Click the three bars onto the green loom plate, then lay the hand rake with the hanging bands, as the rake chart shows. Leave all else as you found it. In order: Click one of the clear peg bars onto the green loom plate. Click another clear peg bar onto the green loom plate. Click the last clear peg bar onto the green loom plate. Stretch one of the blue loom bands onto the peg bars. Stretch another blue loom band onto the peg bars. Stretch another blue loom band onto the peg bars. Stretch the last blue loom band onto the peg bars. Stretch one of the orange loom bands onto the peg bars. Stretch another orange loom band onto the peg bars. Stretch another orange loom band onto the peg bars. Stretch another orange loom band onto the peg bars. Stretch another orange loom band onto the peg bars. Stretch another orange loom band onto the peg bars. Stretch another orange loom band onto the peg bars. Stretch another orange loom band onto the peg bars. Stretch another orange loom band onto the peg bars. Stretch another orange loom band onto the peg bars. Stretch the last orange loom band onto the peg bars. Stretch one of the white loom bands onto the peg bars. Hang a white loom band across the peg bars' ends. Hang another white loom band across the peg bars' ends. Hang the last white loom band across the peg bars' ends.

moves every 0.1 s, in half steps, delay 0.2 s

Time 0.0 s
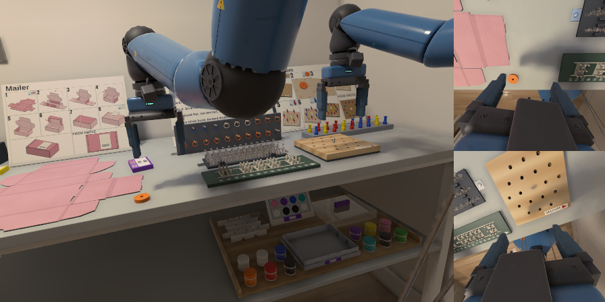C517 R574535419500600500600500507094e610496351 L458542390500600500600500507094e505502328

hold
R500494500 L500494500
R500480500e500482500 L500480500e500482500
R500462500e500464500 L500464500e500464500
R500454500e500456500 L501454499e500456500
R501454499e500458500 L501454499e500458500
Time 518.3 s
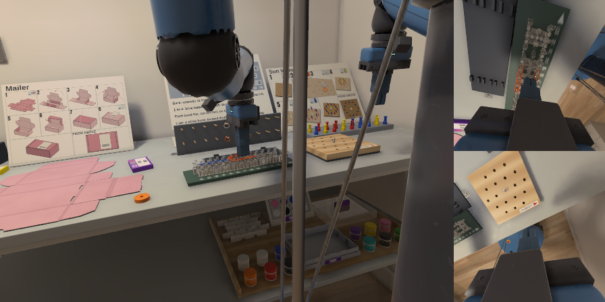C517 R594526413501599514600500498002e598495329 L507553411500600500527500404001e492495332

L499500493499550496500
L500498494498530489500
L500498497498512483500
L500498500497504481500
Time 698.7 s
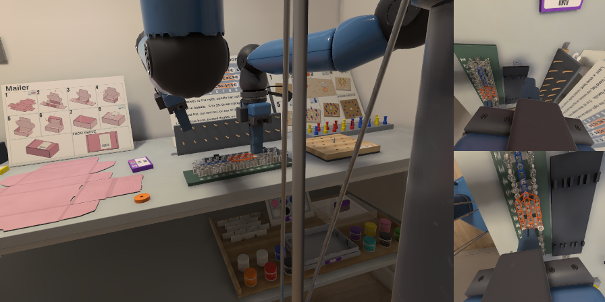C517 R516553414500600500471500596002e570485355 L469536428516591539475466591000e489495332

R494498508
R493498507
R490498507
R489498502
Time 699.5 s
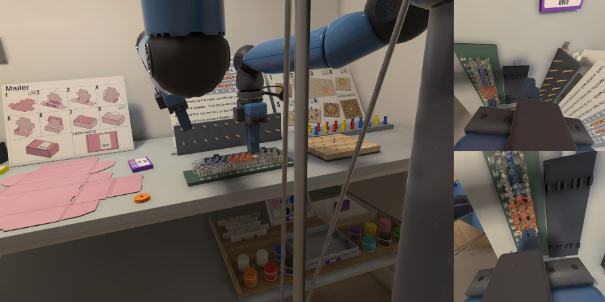C517 R514553416501600499471501596002e567482358 L469535428516591539475466591000e489495332

hold
hold
hold
hold
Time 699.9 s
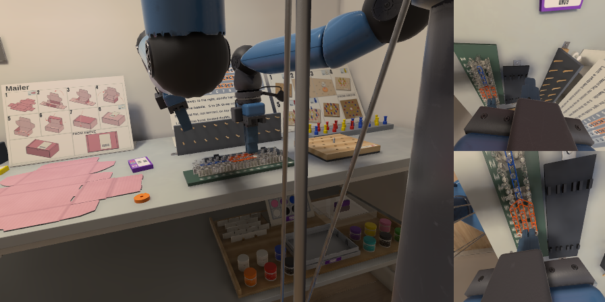C517 R513553416501600500471501596002e567482358 L469535428516591539475466591000e489495332

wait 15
R500500500500500500500
hold
hold
hold
hold
R497500500500500500506
hold
R497500500501500501500
R499498501
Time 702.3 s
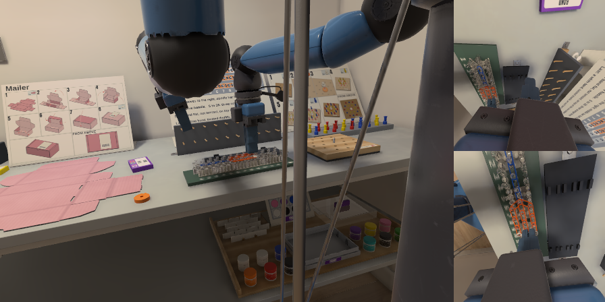C517 R513553416501600499471501596002e566482358 L469536428516591539475466591000e489495332

R501498504
R506500503
R506500503
R506500503
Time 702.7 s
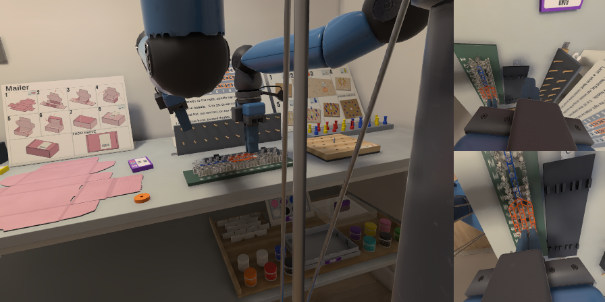C517 R514553416501600500471500596005e567482358 L469536428516591539475466591000e489495332

R505500506
R504500507
R501500507
R500500508
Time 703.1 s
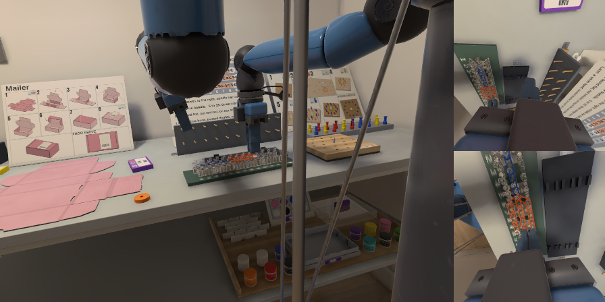C517 R515553417500600500471500596005e567482358 L469536428516591539475466591000e489495332

R500498508504500502500
R501498507508500503500
R501498504515500505500
R500498503524500508500
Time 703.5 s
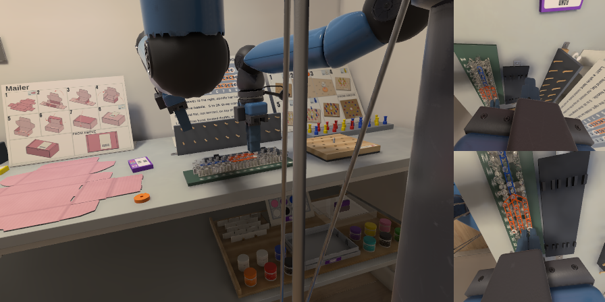C517 R515552419500600502471498596005e567482359 L469536428516591539475466591000e489495332

R500498500532500511500
R505502490535500511500
R501494499529500508500
R501500499520500506500
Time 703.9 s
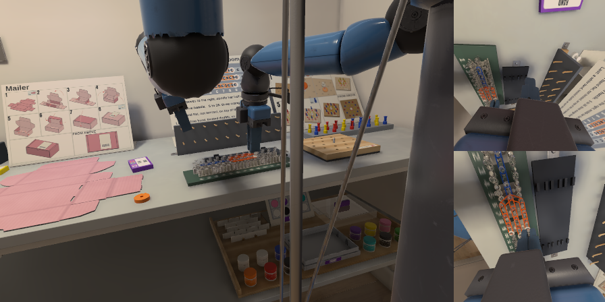C517 R515552420494598520472479594005e573487351 L469536429516591539475466591000e489495332

R500502500511500503500
hold
hold
R500494500
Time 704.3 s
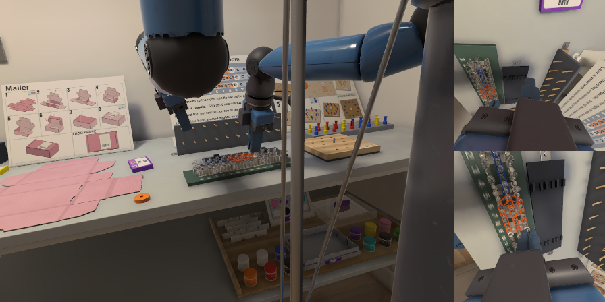C517 R515552420490594533473466590005e578490344 L469536429516591539475466591000e489495332

R499490501497500500500
R499486501489500497500
R499486501482500495495
R499486501478500493500
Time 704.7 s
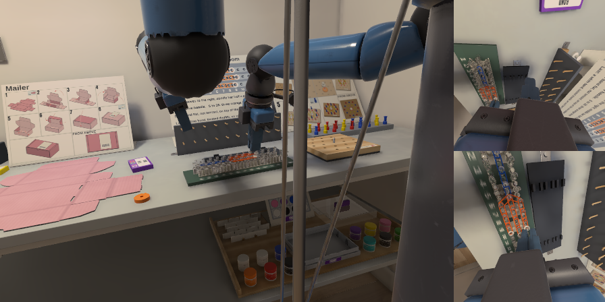C517 R515551419491595531473468591005e577490345 L469536428516591539475466591000e489495332

R499482501476500492500
R499478501476500492500
R497482500482500495500
R499490499492500497500
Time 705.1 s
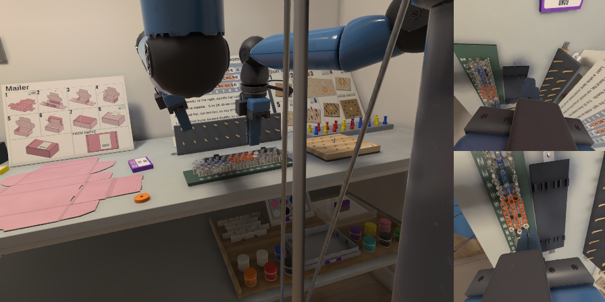C517 R515547420495599514471485595000e572487352 L469536428516591539475466591000e489495332

hold
R500498500
hold
hold
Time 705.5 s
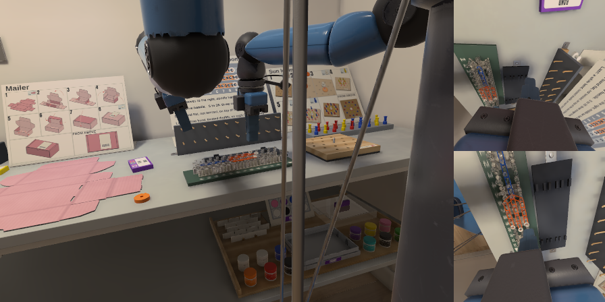C517 R514546420498600508471491595000e570484356 L469536428516591539475466591000e489495332

R514496495500506500540 L494492500500500500540
R529492490501512501540 L489484497500500500540
R542488486503518503540 L485478495500500500540
R550484481503522503540 L483474494500500500540
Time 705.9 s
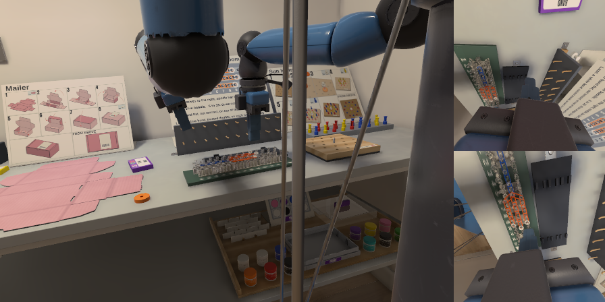C517 R516545419498600509474491596000e570485355 L468535428516591539475466591000e489495332

R559482478500524503540 L480470494500500500540
R563480477500526503532 L480472494500500500537
R565478476503528503500 L483476496
R568480476503530503500 L487482498
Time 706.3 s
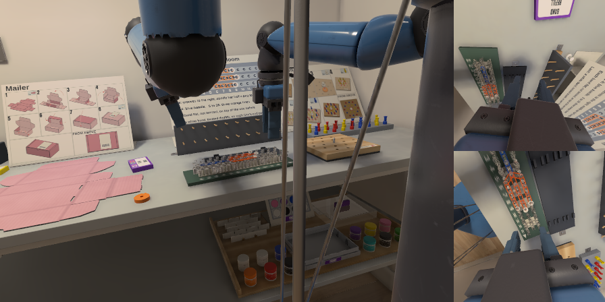C517 R528541415497599510491489599049e579490348 L464529427516591539475466591045e488495334

R568480476501530504500 L494490497
R566478477501528504500
R566478477501528504500
R566480477501528504500 L500500500
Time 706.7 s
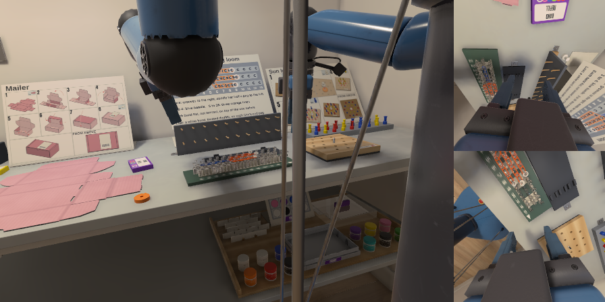C517 R543536409496599513514487598060e589494338 L462526426516591539475466591060e487495335

R559482478503526503500
R550484481501522501500
R542488486500518503500
R533490489500514503500
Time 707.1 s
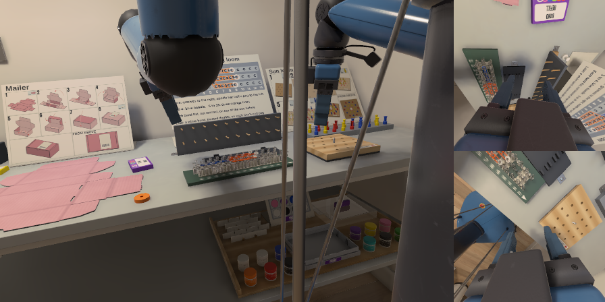C517 R557532404495599516534487593060e596495328 L462526426516591539475466591060e487495335

R519494494501508501500
R506498497
hold
hold
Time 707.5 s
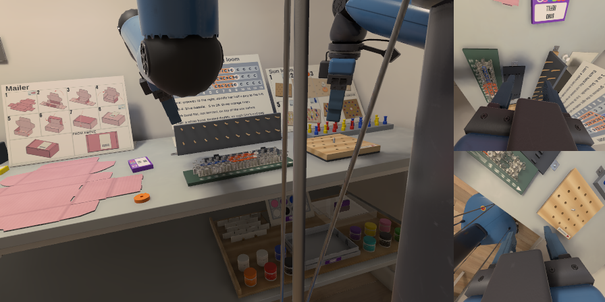C517 R562530402495598517543487589060e599495323 L462526426516591539475466591060e487495335

hold
hold
hold
hold
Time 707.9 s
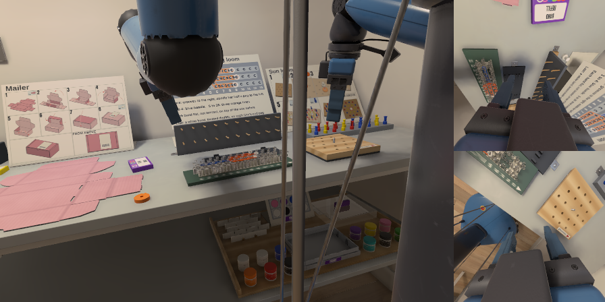C517 R562530402495598517543487590060e599495323 L462526426516591539475466591060e487495335

hold
hold
hold
